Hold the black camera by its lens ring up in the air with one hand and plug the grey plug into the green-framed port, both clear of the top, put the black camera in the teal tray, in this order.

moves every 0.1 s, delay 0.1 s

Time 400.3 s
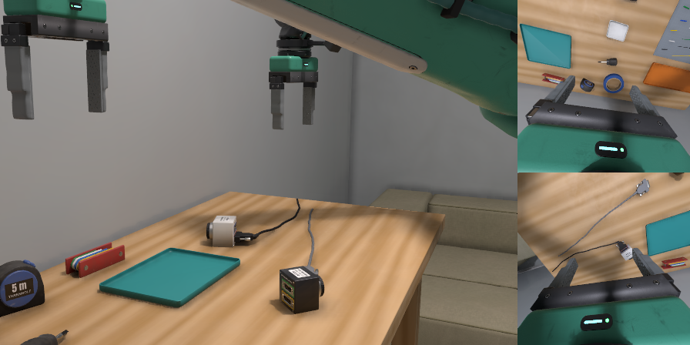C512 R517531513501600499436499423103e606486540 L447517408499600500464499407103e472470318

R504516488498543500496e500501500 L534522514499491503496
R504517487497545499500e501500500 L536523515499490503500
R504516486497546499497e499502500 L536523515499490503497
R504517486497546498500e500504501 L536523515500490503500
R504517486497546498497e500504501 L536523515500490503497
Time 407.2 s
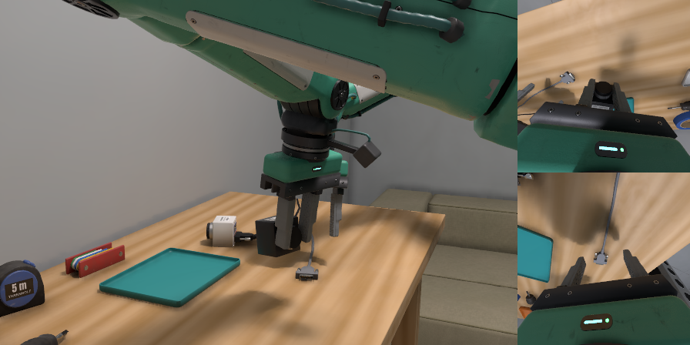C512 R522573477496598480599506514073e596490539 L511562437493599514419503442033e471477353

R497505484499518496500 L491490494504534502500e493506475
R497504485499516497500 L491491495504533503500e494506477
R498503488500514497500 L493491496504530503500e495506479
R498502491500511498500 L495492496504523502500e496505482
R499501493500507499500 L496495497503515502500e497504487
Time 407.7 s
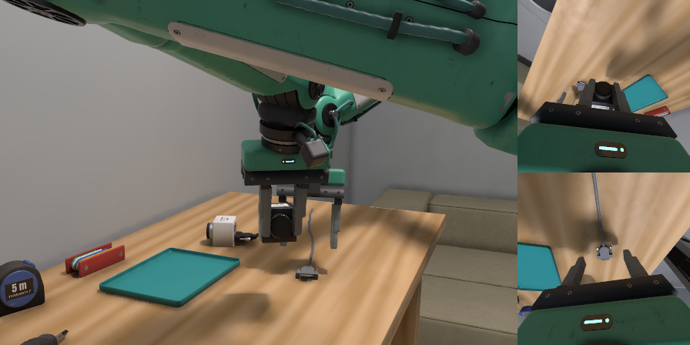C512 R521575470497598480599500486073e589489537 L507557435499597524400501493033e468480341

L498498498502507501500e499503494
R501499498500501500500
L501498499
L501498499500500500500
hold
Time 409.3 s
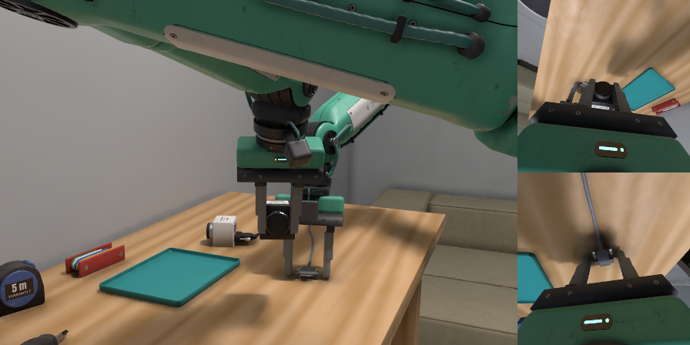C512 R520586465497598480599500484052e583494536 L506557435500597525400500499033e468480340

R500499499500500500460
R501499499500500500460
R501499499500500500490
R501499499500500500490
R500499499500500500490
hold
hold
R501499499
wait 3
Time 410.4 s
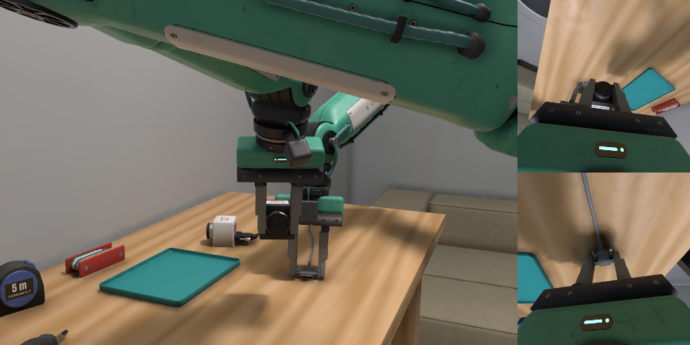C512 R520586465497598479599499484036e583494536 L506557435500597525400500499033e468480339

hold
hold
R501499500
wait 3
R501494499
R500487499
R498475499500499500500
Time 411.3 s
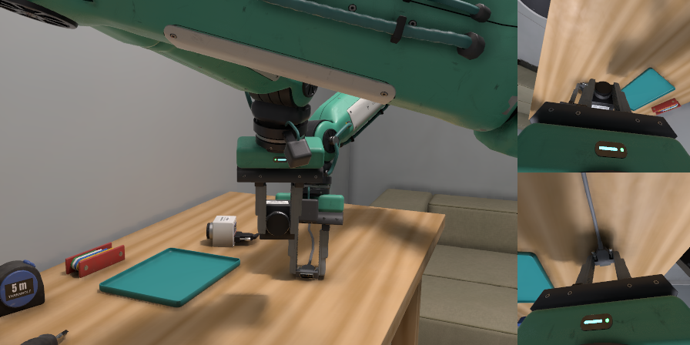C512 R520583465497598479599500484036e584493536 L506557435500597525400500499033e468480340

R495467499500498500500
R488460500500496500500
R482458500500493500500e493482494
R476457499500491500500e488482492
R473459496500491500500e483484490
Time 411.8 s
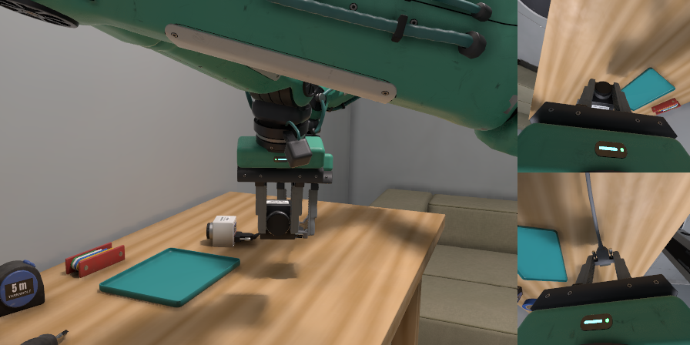C512 R513564466499598479600500493036e583485534 L506557435500597525400500499033e468480340

R479468486500493500500e478489488
R487480476500495501500e478490488
R494490476e482494490
R499496482499499500500e488497493
R501499491
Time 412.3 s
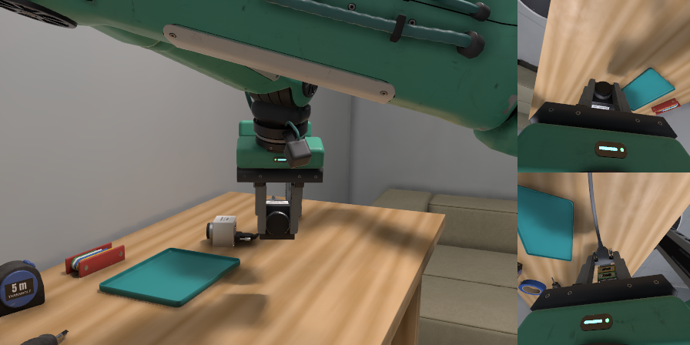C512 R506554457500598478600500501036e574480529 L506557435500597525400500499033e468480340

R501499497
hold
hold
R500499495
R500499492
R499498490
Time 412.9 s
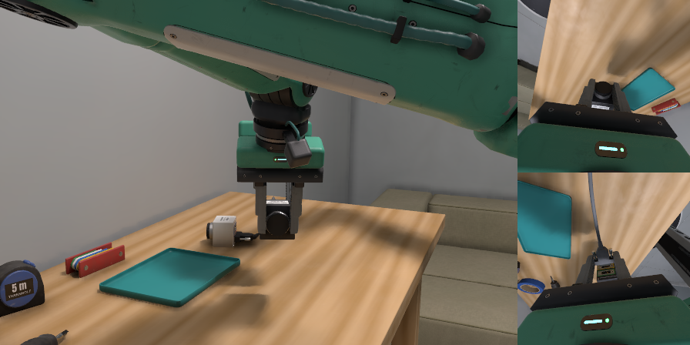C512 R506554456501598478600500501036e573479529 L506557435500597525400500499033e468480339

R499498490499500501500
R500498492 L501499499
R501499494
R501499495
R500499494
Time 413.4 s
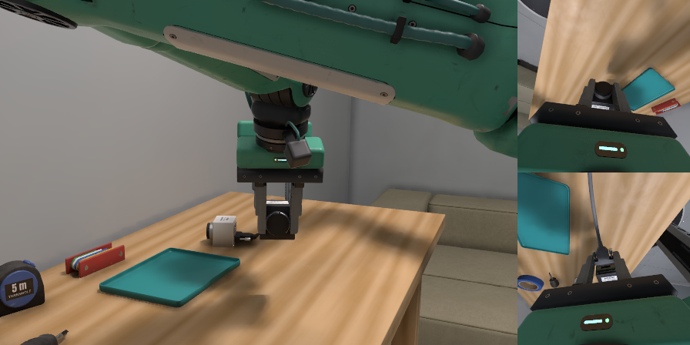C512 R506554452500597477600500501036e571479528 L506557435500597525400500499033e468480339

R500499494
R501499494
R501498494
R501498494499500500500
R501498494
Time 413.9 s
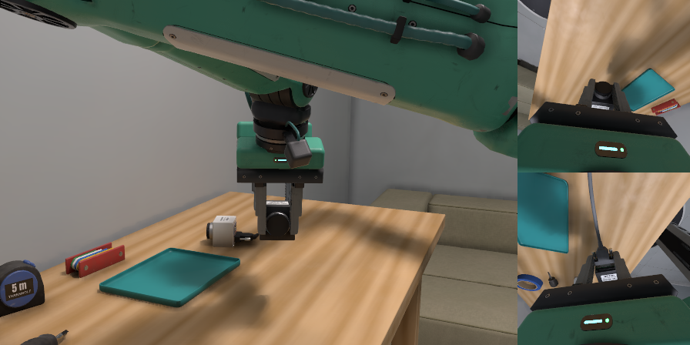C512 R506554450500598478600500501036e570479527 L506557435500597525400500499033e468480339

L501499501501501500500
R501499496 L501499502
hold
R501499496
R501499493
R501499490498500500500
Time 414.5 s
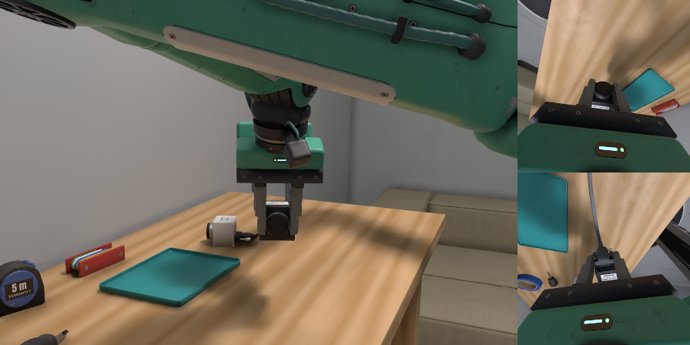C512 R506554449500597478600500501036e569479526 L506557434500597525400500499033e468480339

R501498488
R501499487
R501499489
R501499489
hold
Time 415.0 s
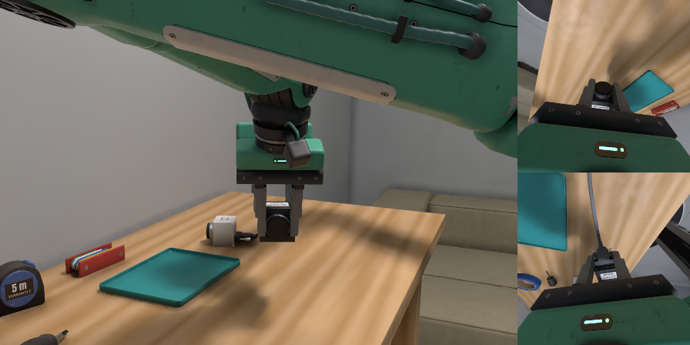C512 R506554447500598478600500501036e568478525 L506557433500597523400501499033e468480339

R501499492
R501499496
R501499500
R501500504498500500500
R501500506499500500500
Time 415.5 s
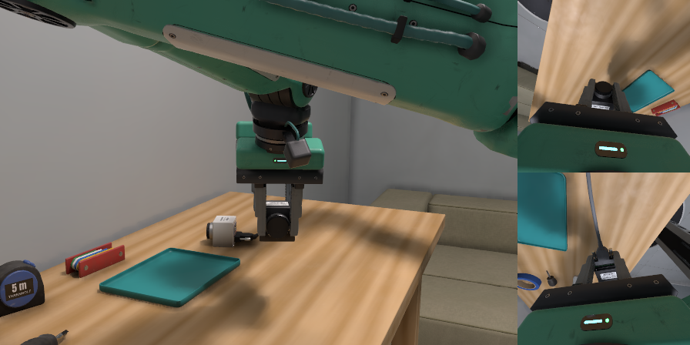C512 R506554448500597477600500501036e569479526 L506557434500597524400500499033e468480339

R501500504
L501498499
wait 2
R501500500
R501500499501500500528
hold
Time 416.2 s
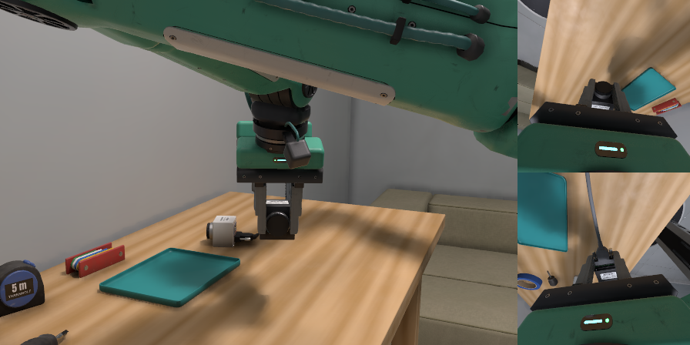C512 R506554449500597476600500501036e570479527 L506557435500597525400501499033e468480340

hold
R501499499
R501498499
R501493500
R501486502 L500499500
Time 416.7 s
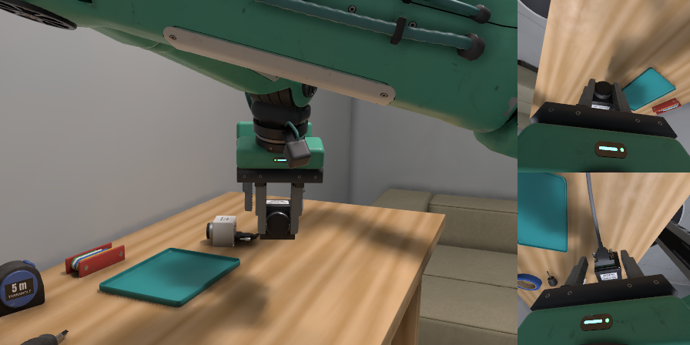C512 R506554449501597477600500501064e570479527 L506557435500597525400501500033e468480339

R502475506 L494500502500503500500
R503469508 L485502504500507500500
R506473507 L470505510500513500500
R509482506 L457509515500519501500
R511488505 L450510517500522501500e496521504
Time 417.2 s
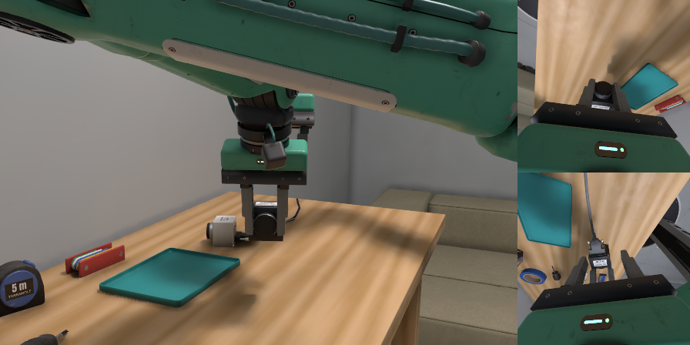C512 R507542452500597477600500501064e576475528 L497559438504597525401501513033e467486339

R511489505 L449510517500522501500e497520508
R512488505 L450509518500522500500e498522513
R512488505 L451510518501523500500e499524518
R511489505 L452512517502522500500e500525520
R510490504 L456515515502519500500e501525522
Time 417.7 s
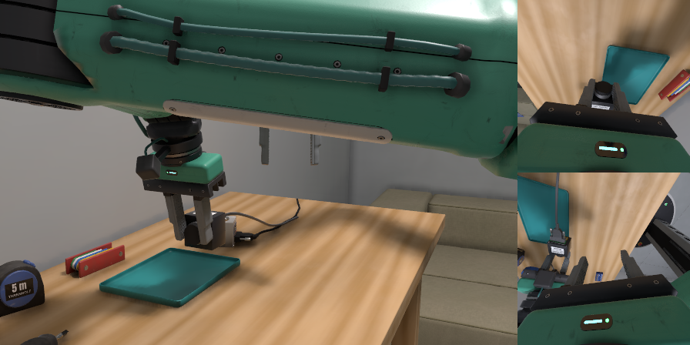C512 R513536456500597477600500501064e583473531 L471565448513597521414501552033e466497345

R508493502 L467521511502514500500e502523520
R505495501 L479527507502509501500
L491527502501505501500
L498520500
L501514499
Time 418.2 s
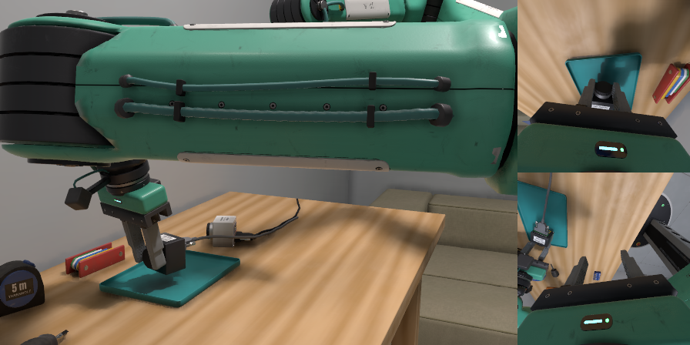C512 R515534457500597477600500501064e585473532 L458578452517597519426500567033e466507351

L501510499
hold
L501500499
hold
hold
hold
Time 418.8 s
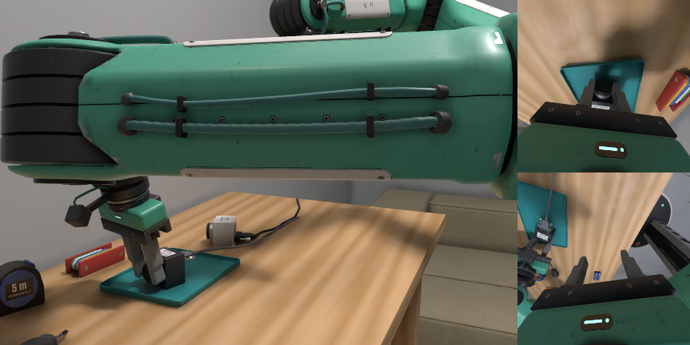C512 R515534457500597477600500501064e585473532 L458582452517597520426500567033e467509351

L501499499500500500533
hold
R501499499
hold
hold
L500495498
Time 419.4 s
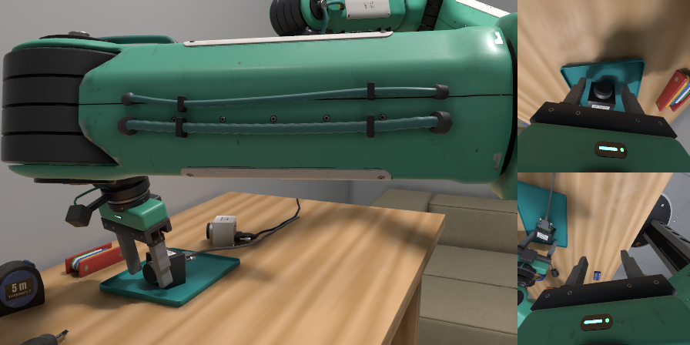C512 R515534457501597477600500501064e585473532 L458582452517597519426500567066e467509352

L499489497
L497479495
L496470493e499485496
L496462494e499481496
L497457495e500480497
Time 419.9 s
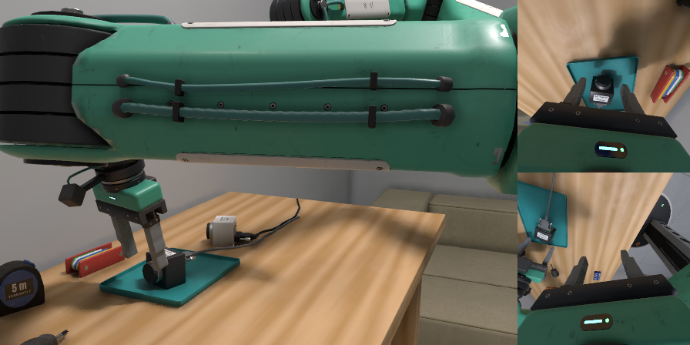C512 R515534457501597477600500501064e585472532 L456571450517597519426500567066e466503349

L499458496e501479497
L500465497
L500472498
L500484498
L500492499
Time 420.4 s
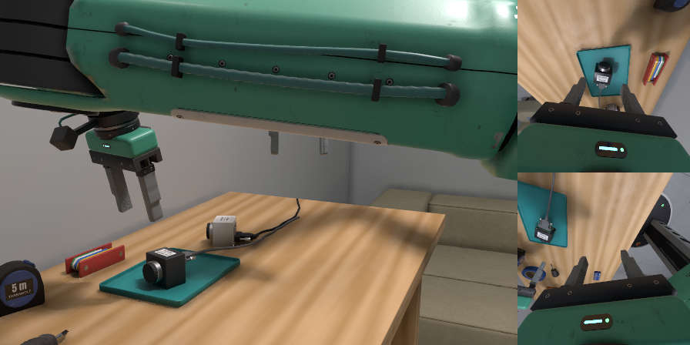C512 R515534457500597477600500501064e585473532 L455555449517597520426500567066e466495347

hold
L501499499
hold
hold
hold
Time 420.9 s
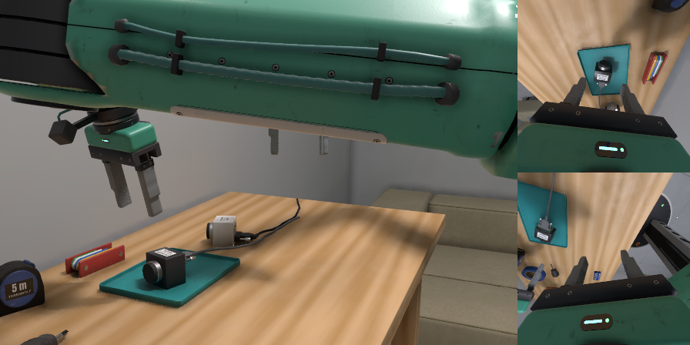C512 R515534457501597477600500501064e585473532 L455554449517597519426500567066e466494347

hold
hold
hold
L501499499
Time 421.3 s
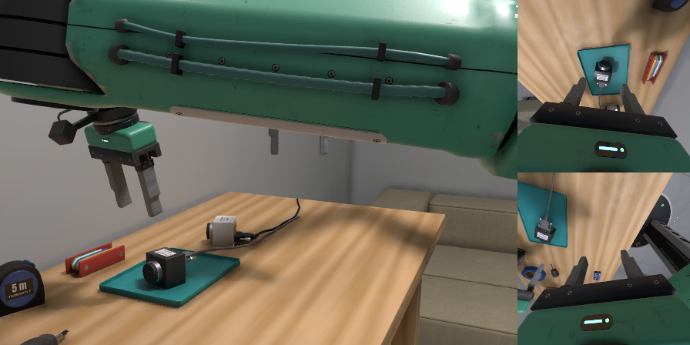C512 R515534457501597477600500501064e585473532 L455554449517597519426500567066e466494347

done
